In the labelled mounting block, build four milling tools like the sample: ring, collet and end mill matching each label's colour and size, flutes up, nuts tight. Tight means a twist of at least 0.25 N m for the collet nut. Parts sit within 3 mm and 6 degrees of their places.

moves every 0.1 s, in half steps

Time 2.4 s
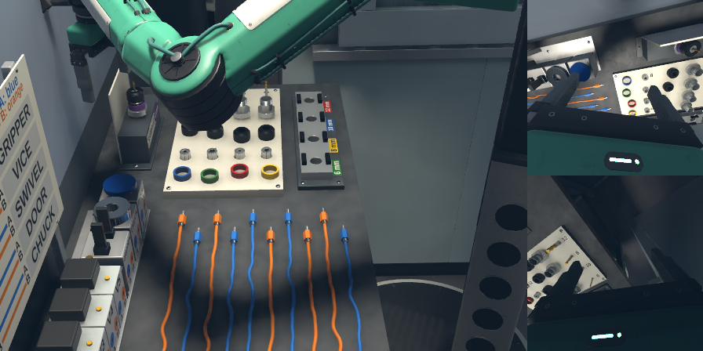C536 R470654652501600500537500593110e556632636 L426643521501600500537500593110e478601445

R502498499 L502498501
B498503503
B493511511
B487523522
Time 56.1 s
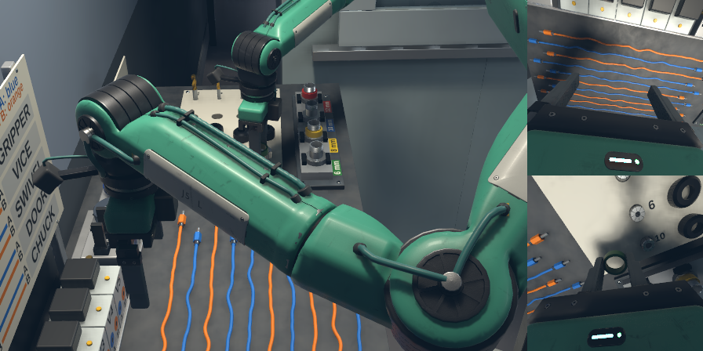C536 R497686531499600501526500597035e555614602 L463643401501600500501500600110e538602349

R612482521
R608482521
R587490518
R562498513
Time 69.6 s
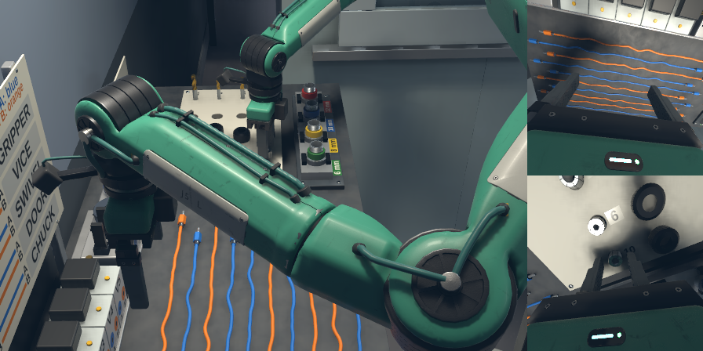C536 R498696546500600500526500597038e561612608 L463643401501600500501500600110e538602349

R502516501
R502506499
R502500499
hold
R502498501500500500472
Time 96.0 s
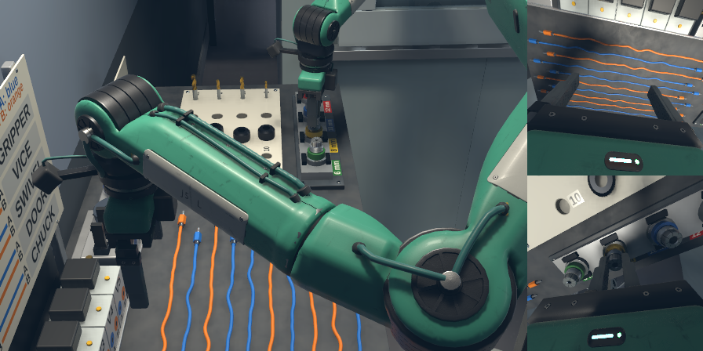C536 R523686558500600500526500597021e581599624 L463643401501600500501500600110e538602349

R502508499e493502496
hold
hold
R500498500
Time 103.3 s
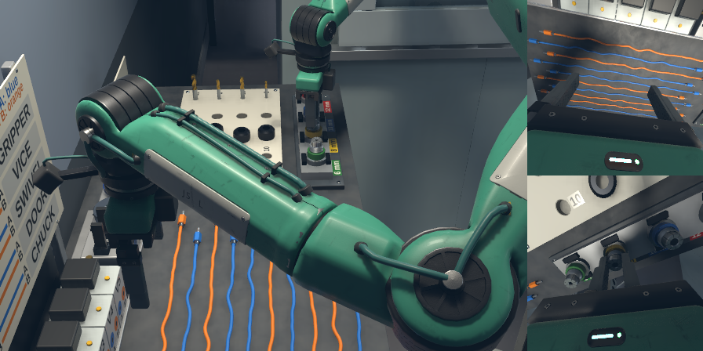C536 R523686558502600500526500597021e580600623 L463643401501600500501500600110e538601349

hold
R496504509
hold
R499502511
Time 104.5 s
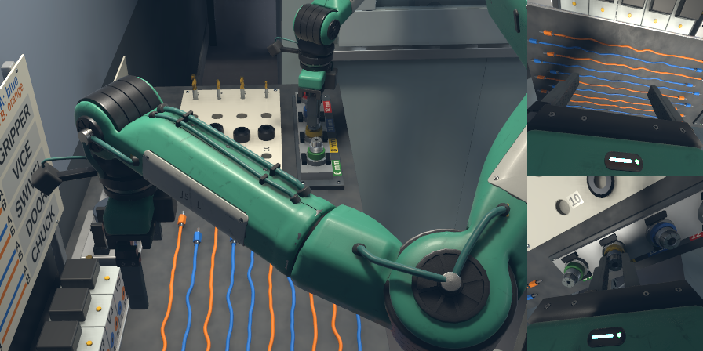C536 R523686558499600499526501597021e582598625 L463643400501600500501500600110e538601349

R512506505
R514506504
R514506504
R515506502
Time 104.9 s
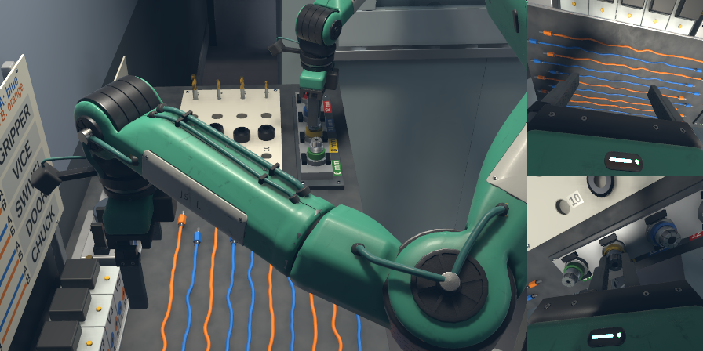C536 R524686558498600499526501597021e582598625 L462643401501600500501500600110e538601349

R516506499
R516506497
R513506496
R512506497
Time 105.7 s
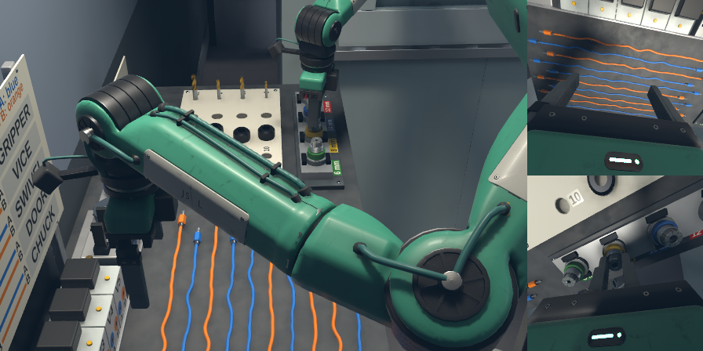C536 R524686558499600500526500597021e582599624 L463643401501600500501500600110e538601349

R500506500
hold
R504504501
hold
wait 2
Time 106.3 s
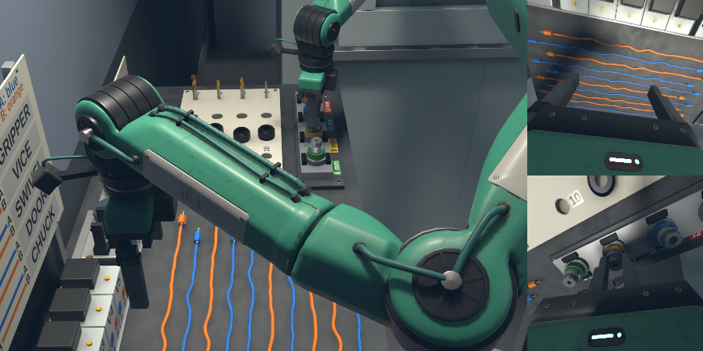C536 R524686558500600500526500597021e581599624 L463643401501600500501500600110e538601349

hold
R506506498
hold
R503504497
R503504495
L502498499
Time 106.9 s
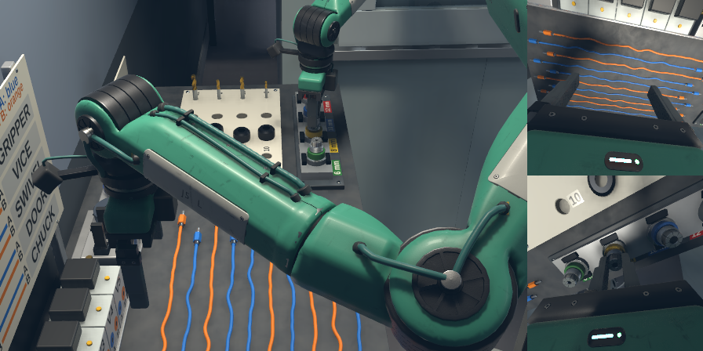C536 R524686558500600501526499597021e581599624 L463643401501600500501500600110e538601349

R502506493
R500504492
hold
R498504494
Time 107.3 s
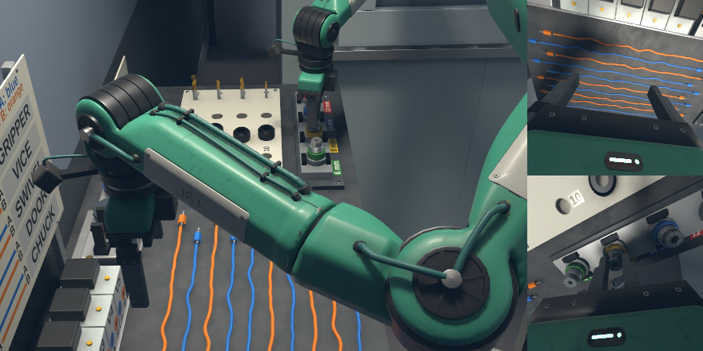C536 R523686557500600501526499597021e581600623 L463643401501600500501500600110e538601349

R496504493
R494504493
R494502493
R492502494
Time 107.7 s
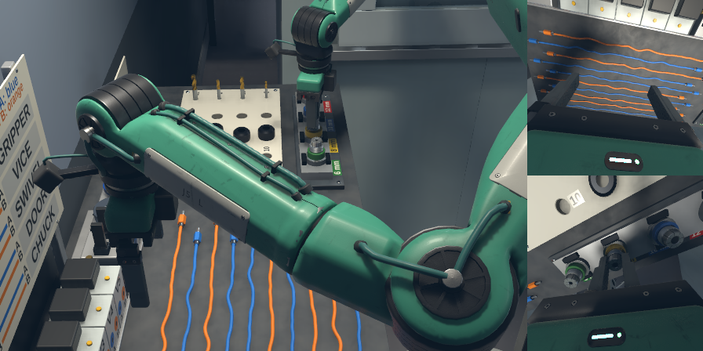C536 R523686557501600502526498597021e580600623 L463643401501600500501500600110e538601349

R490502493
R488502495
R491502496
R493502498497502505500
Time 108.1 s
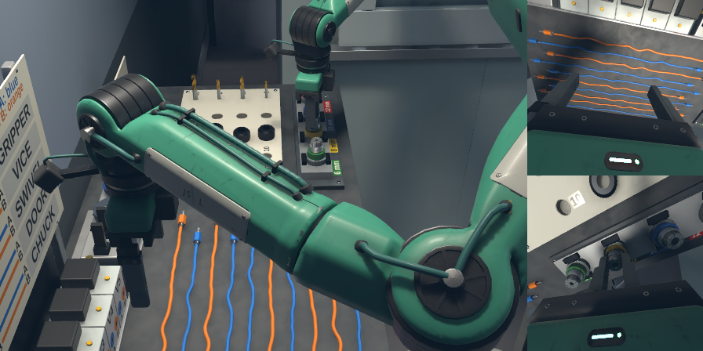C536 R523686557502600501526498597021e580601623 L463643401501600500501500600110e538601349

R500502500
R502502499
R504502501
R506502500
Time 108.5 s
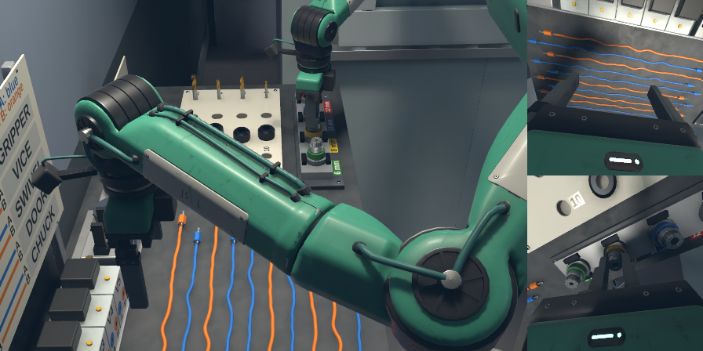C536 R523686557501600501527499596021e580600623 L463643401501600500501500600110e538601349

R506502500
R504502501
R504504499
hold
R504506499
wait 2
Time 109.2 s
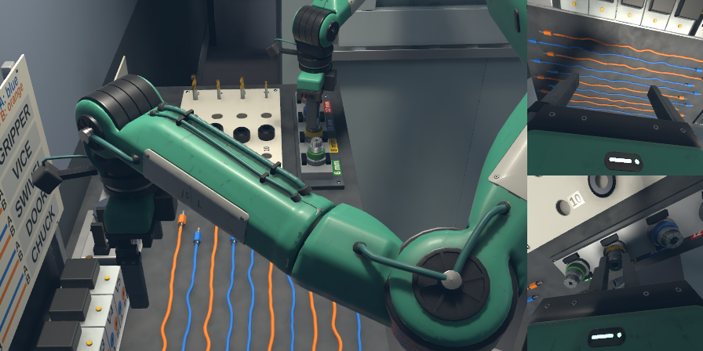C536 R523686558500600500527500596021e581600623 L463643401501600500501500600110e538601349

R504504501
R502504501
hold
R502506501
R501504504
R500504506
R500504508
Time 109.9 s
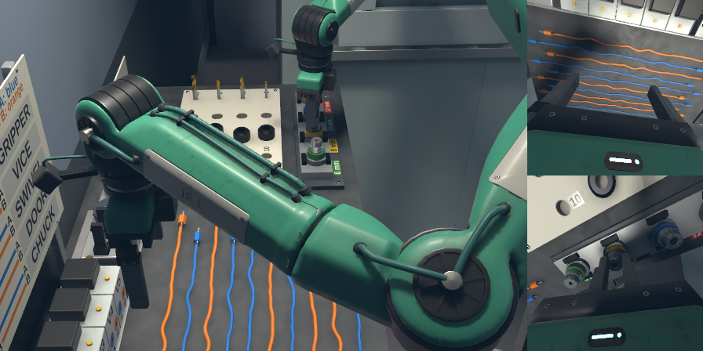C536 R523686558500600500527500596021e581599624 L463643401501600500501500600110e538601349

R500506508
R502506508
R503504510
R501504512
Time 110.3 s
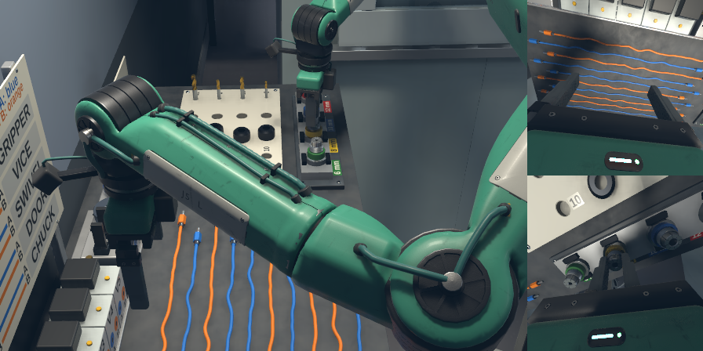C536 R523686558500600499527501596021e581599624 L463643400501600500501500600110e538601349

R504506513
hold
R504506513
R504504515
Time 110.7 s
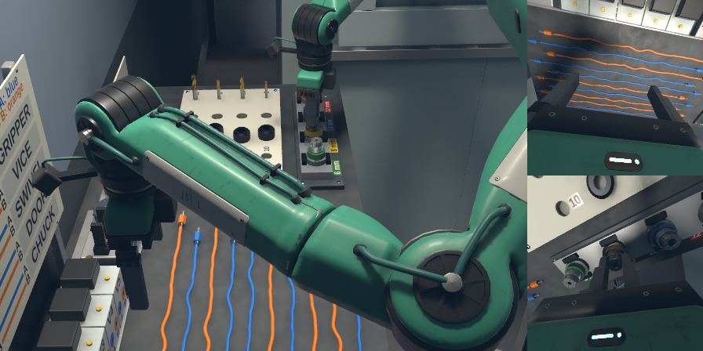C536 R523686558500600498527502596021e582598624 L463643400501600500501500600110e538601349

R505506517
R507506517
R506506513
R505506509
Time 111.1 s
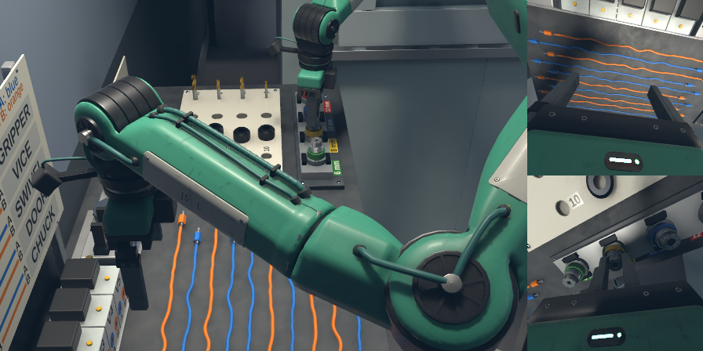C536 R523686559500600498527502596021e582598625 L463643400501600500501500600110e538601349

R504506505
R505506503
R504506501
hold
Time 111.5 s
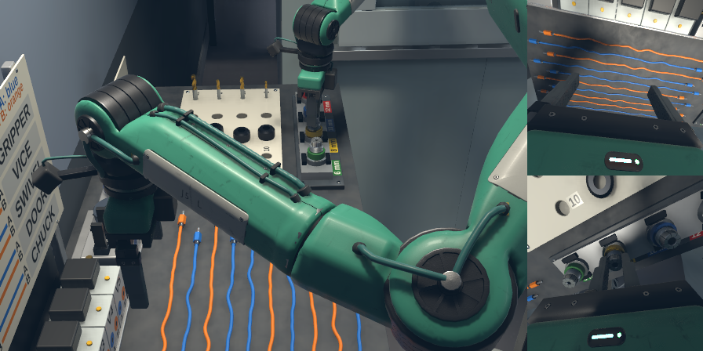C536 R523686558500600499527501596021e582599624 L463643401501600500501500600110e538601349

R502504501
hold
R505504503
R505506503
hold
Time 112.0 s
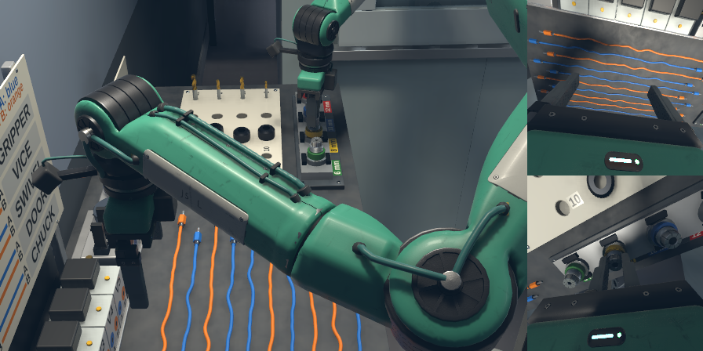C536 R523686558500600500527500596021e582599624 L463643401501600500501500600110e538601349

hold
R504504501
hold
R505506503
R507506504
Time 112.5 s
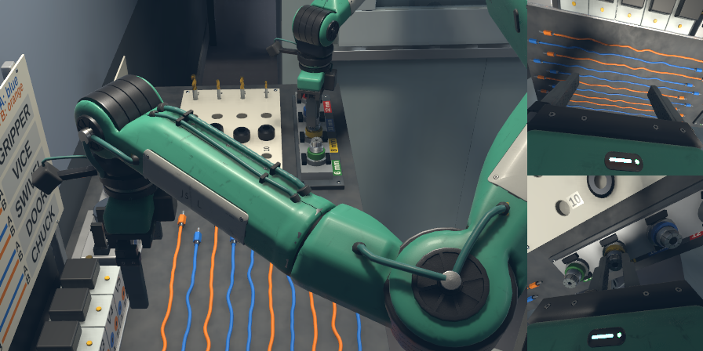C536 R523686558500600500527500596021e581599624 L463643401501600500501500600110e538601349

R509504504
R511504501
R511506501
hold
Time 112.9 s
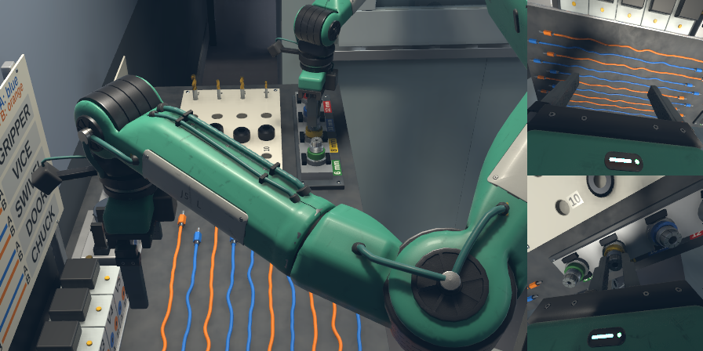C536 R524686558499600500527500596021e582599624 L462643401501600500501500600110e538601349

R513506500
R515504500
R516504499
R518506497
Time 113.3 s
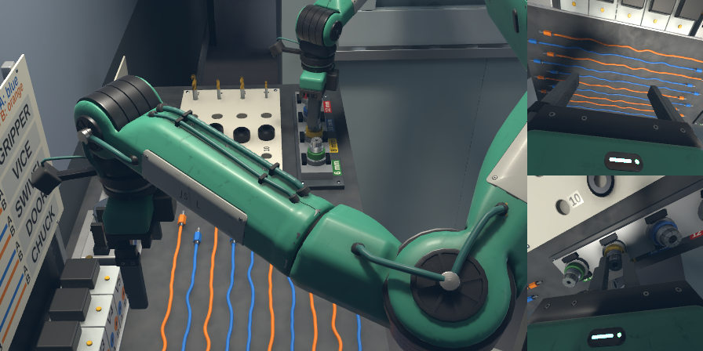C536 R524686558498600500527500596021e582599624 L462643401501600500501500600110e538601349

hold
hold
hold
R510490499
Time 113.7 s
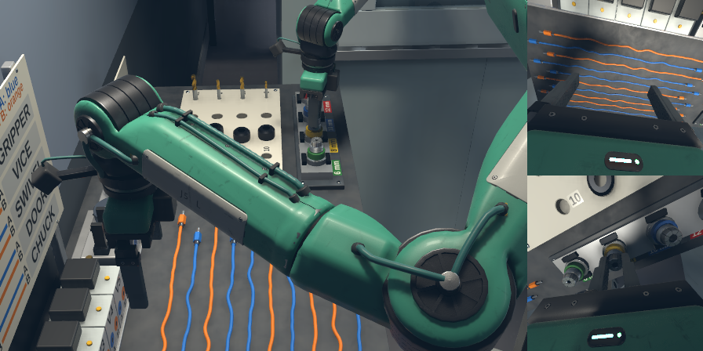C536 R524686558498600500527500596021e582599624 L462643401501600500501500600110e538601349

R516480497
R516472497
R514474498
R510482499
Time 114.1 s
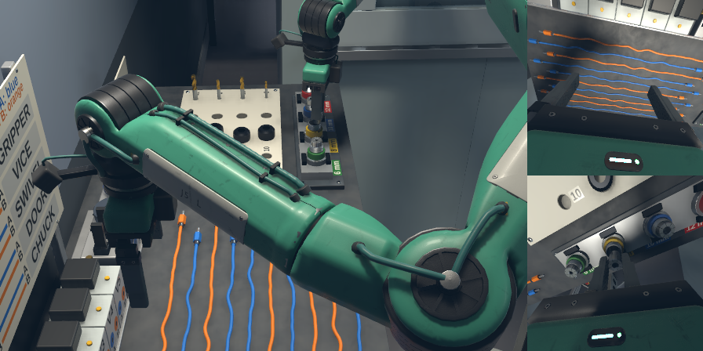C536 R526681558500600500527500596021e583597625 L463643401501600500501500600110e538601349

hold
hold
hold
R500498500
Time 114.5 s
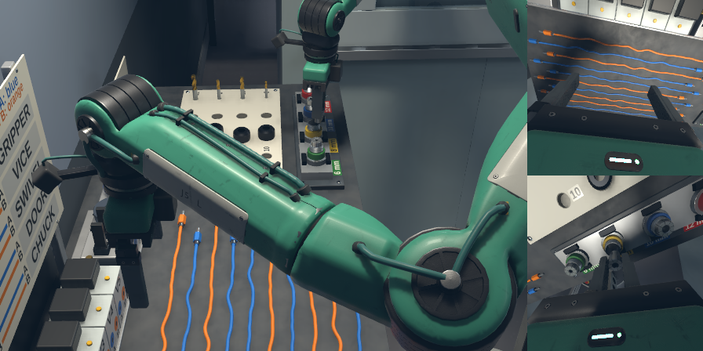C536 R526681558500600500527500596021e583596625 L463643401501600500501500600110e538601349

hold
R500496500
hold
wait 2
R500500500
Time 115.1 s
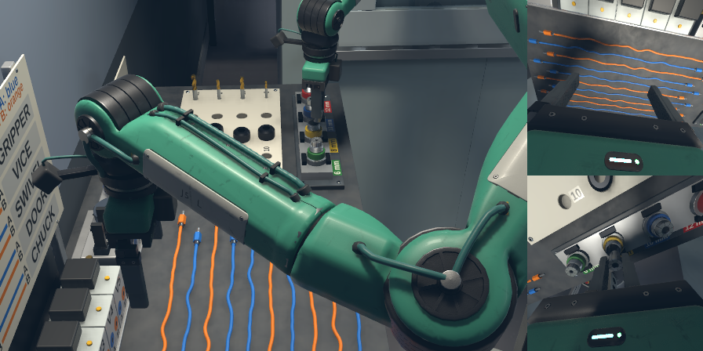C536 R525680558500600500527500596021e582596625 L463643401501600500501500600110e538601349

R496502499
R494504500
R492504500
R494502502
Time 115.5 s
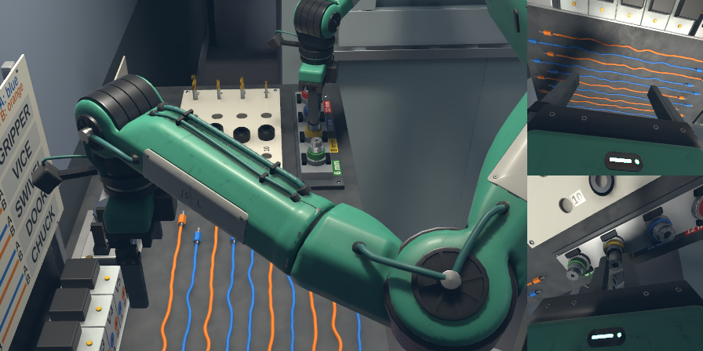C536 R524681558500600500527500596021e582597625 L463643401501600500501500600110e538601349

R494504502
R496506501
R499508498
R499508498
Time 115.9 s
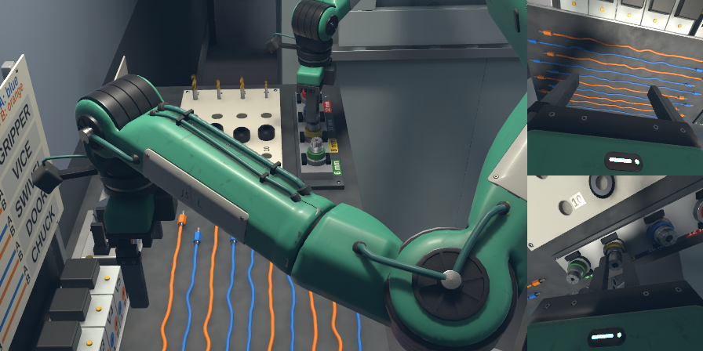C536 R523683558501600500527500596021e581598624 L463643401501600500501500600110e538601349

R500510500
R500510500
R498510501
R498510501
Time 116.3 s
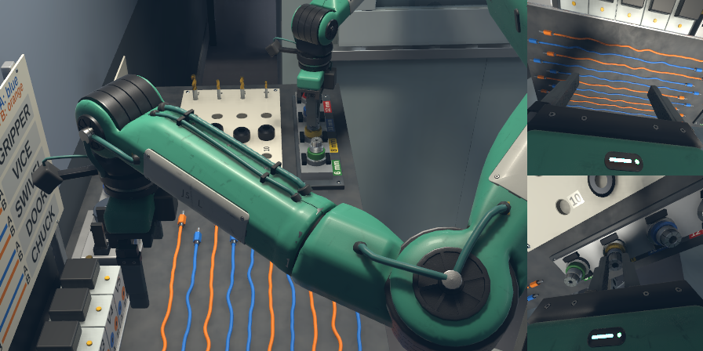C536 R523685558501600500527500596021e581600623 L463643401501600500501500600110e538601349

R498510501
R498510501
R500498500500500500500
R498498501501500502500
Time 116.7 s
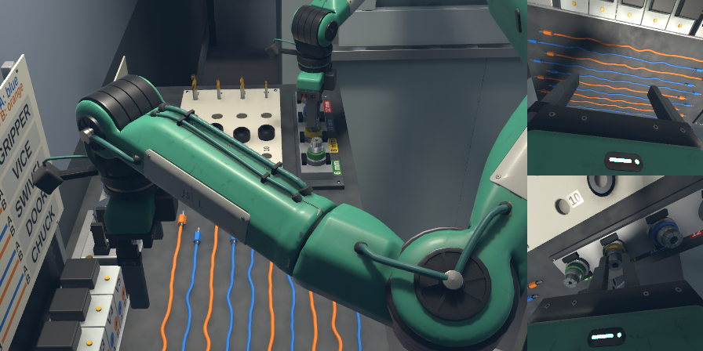C536 R523686558502600500527499596021e581600623 L463643401501600500501500600110e538601349

hold
hold
hold
hold
R496500501
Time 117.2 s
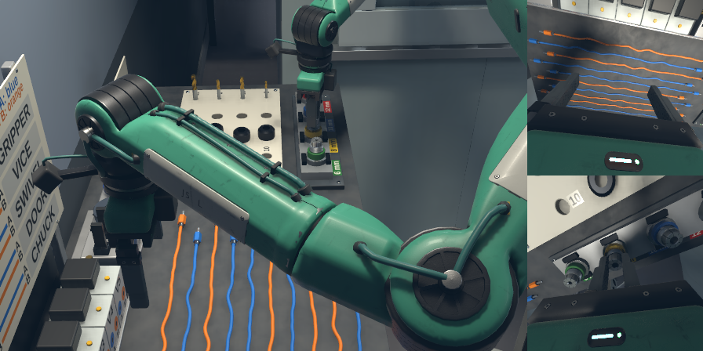C536 R523686558501600500527499596021e581600623 L463643401501600500501500600110e538601349

hold
R496502501
hold
R496504501
hold
R499504502
R501504502
hold
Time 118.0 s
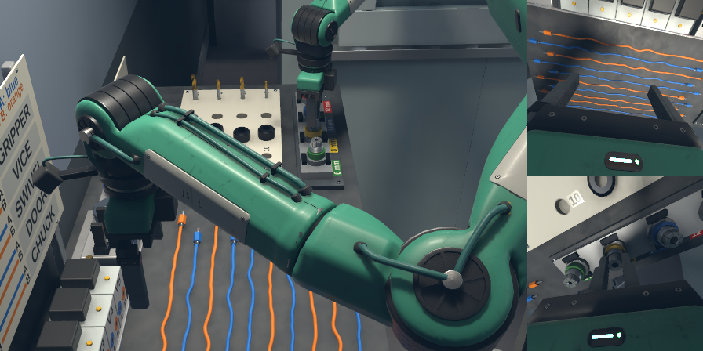C536 R523686558501600500527499596021e581600623 L463643401501600500501500600110e538601349

R502502501
hold
R501504502
hold
R500504500
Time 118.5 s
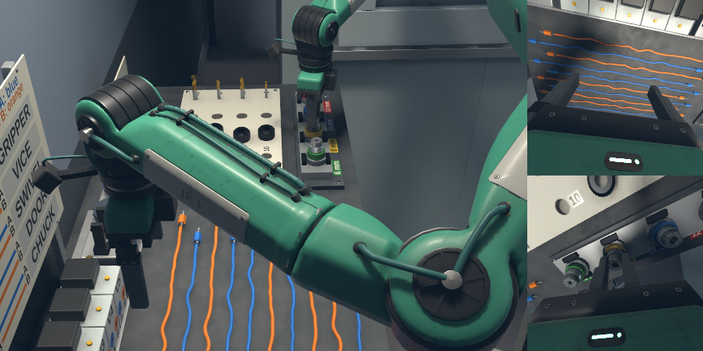C536 R523686558501600500527500596021e581600623 L463643401501600500501500600110e538601349

R499504498
R498504501
R497504503
hold
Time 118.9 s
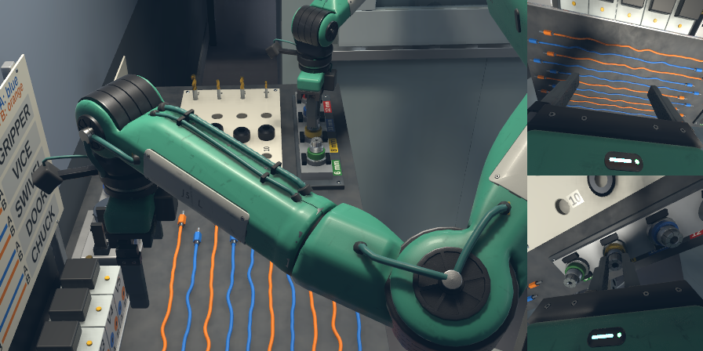C536 R523686558501600500527499596021e581600623 L463643401501600500501500600110e538601349

R497502505
R499502504
R499504504
hold
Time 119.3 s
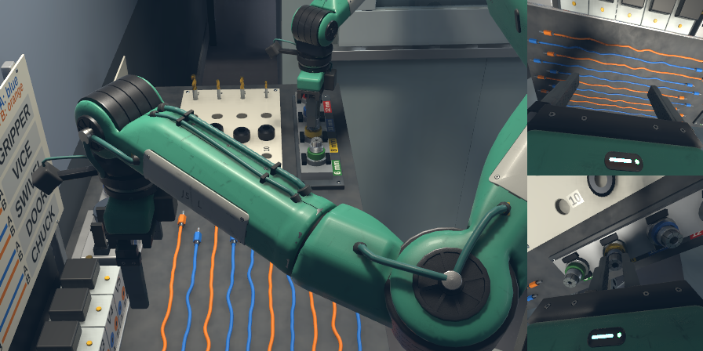C536 R523686558501600500527500596021e581600623 L463643401501600500501500600110e538601349

R501504502
R502504501
R502504499
hold
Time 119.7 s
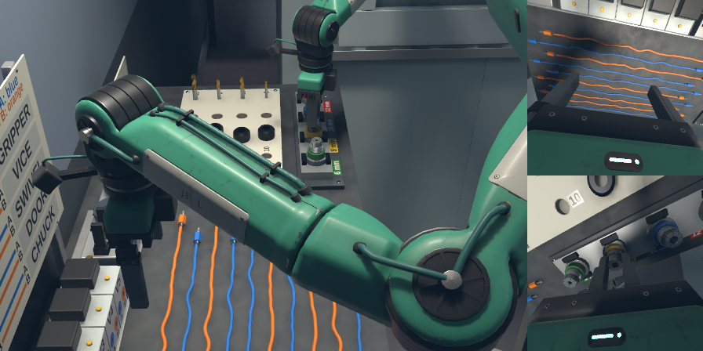C536 R523686558501600501527499596021e581600623 L463643401501600500501500600110e538601349

R499502498
R499504496
hold
R498504499499500502500
R495504497
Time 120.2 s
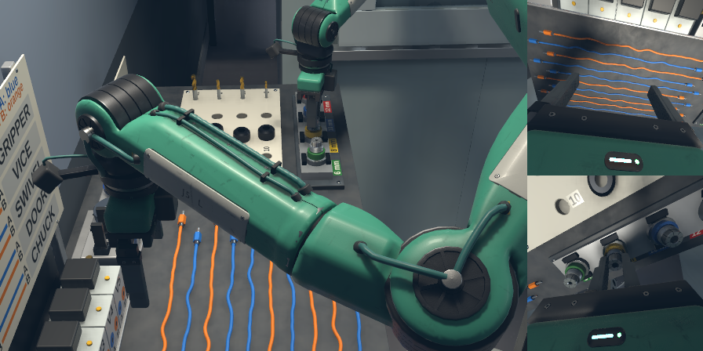C536 R523686558501600501527499596021e581600623 L463643401501600500501500600110e538601349

R493504498
R492502500
hold
hold
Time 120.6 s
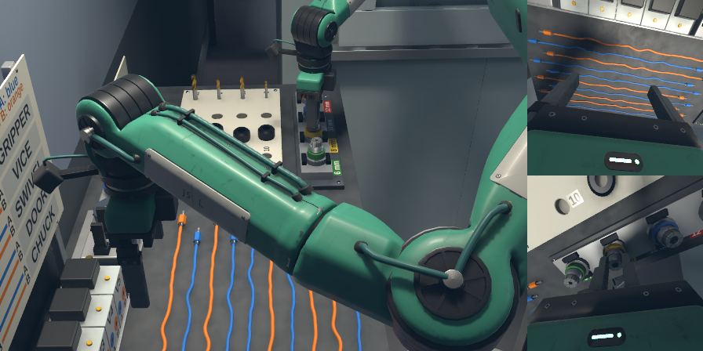C536 R523686558502600501527499596021e581601623 L463643401501600500501500600110e538601349

R494504502
R498502501499502504500
R502502501
R504502501
R506504500
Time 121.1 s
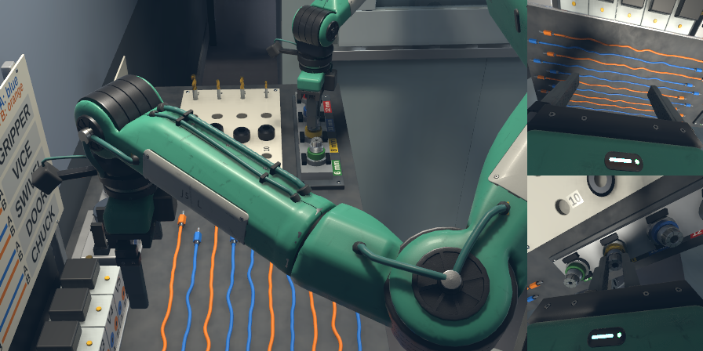C536 R523686558501600500527500596021e581600623 L462643401501600500501500600110e538601349

hold
R506502500
hold
R504504501
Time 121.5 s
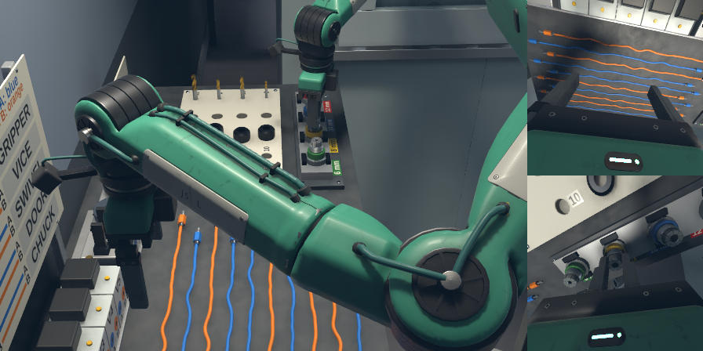C536 R524686558500600500527500596021e582600624 L463643401501600500501500600110e538601349

R505504503
hold
R506504505
R508504506
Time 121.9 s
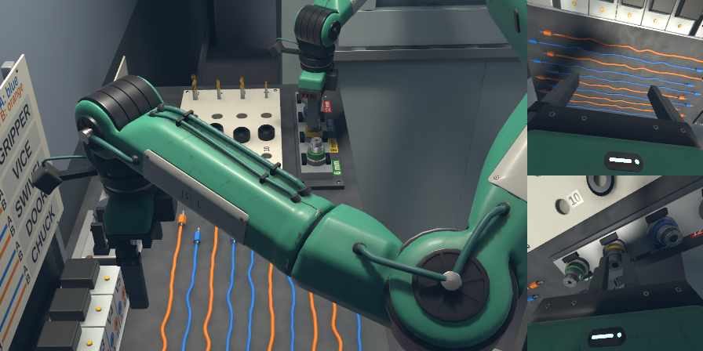C536 R524686558499600500528500596021e582599624 L463643401501600500501500600110e538601349

hold
R507506504
R509506504
R511506503
R514504504
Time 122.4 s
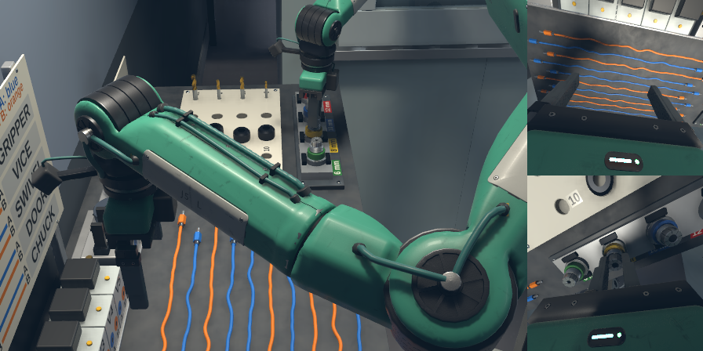C536 R524686558499600500527501596021e583599624 L463643401501600500501500600110e538601349

R515506502
hold
R516506499
R518506497
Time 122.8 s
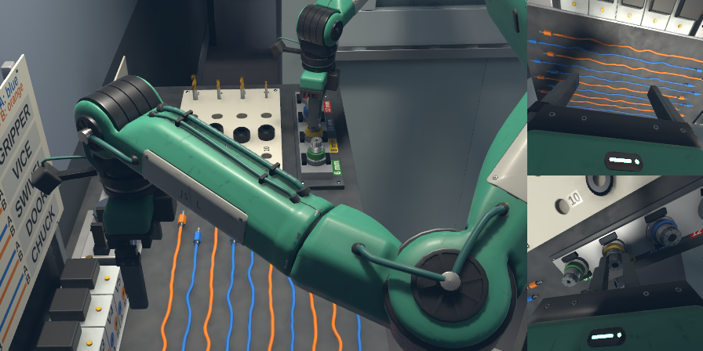C536 R524686558498600500527501596021e583599624 L462643401501600500501500600110e538601349

R519506494
R513506496499500498500
R509508495500500500500
R506506498500500500500
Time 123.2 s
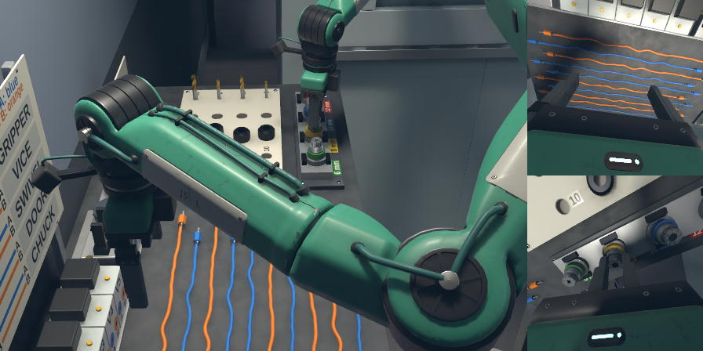C536 R524686558497600501528500596021e583599624 L463643401501600500501500600110e538601349

R502502499
R500500500
R498500501
R500502500
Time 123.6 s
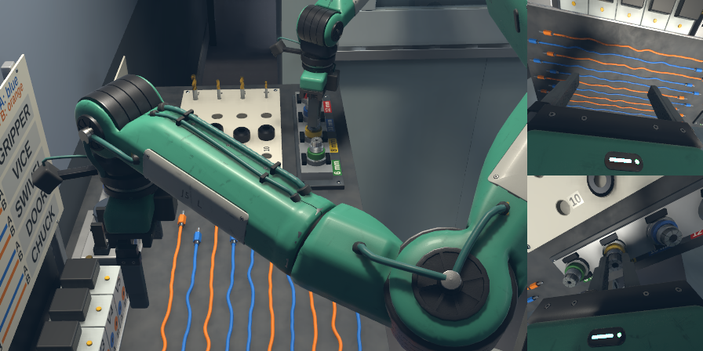C536 R524686558497600500528501596021e583599624 L463643401501600500501500600110e538601349

R502504499
R499504504
R498504507
R500504506
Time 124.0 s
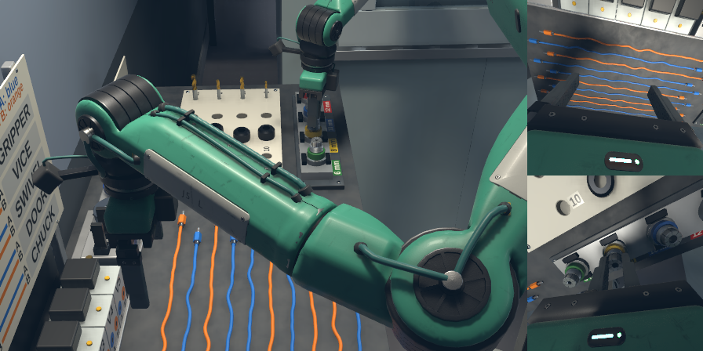C536 R524686558498600500527501596021e583599624 L463643401501600500501500600110e538601349

hold
R500504506
hold
R502504506
R501504504
hold
R501504502
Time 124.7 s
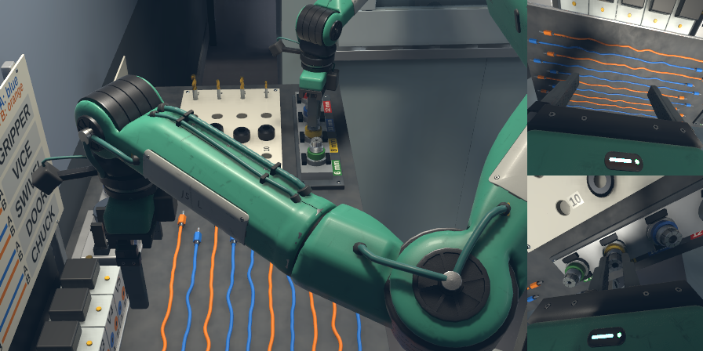C536 R524686558498600500527501596021e583599624 L463643401501600500501500600110e538601349

R502504499
hold
R499504498
R499504496
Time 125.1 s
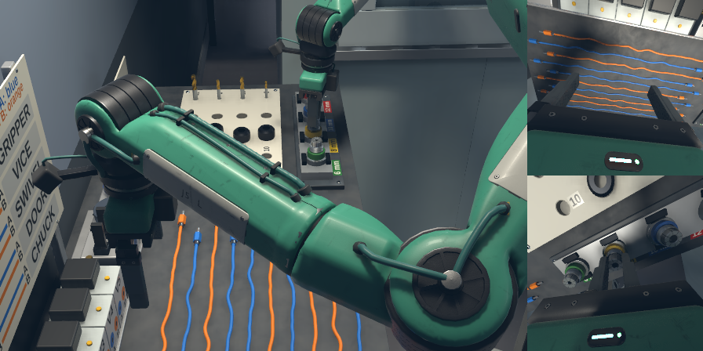C536 R524686558498600501527500596021e583600624 L463643401501600500501500600110e538601349

R496504495
hold
R496504495
R494502493
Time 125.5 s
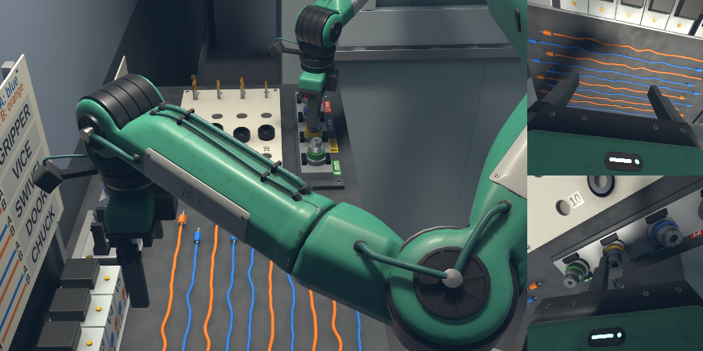C536 R524686558498600501527499596021e582600623 L463643401501600500501500600110e538601349

R490502493
hold
R491502496
R493502498499500504500
R494502500
